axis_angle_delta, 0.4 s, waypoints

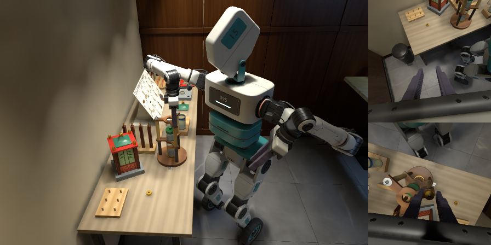R 342 -159 299, 0 0 -100, 60 80 0, 36. L 361 349 368, 25 -43 -87, -86 -50 0, 36. Base. Camera 1027 742 1060, -53 -64 -56, -76 65 -3

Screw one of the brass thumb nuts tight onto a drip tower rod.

right position: 0.0 0.0 -0.1; rotation: 0.00 0.00 1.00 51.7
left position: 0.0 0.0 0.0; rotation: 0.24 0.14 -0.96 0.5
base: 0.0 0.0 0.0
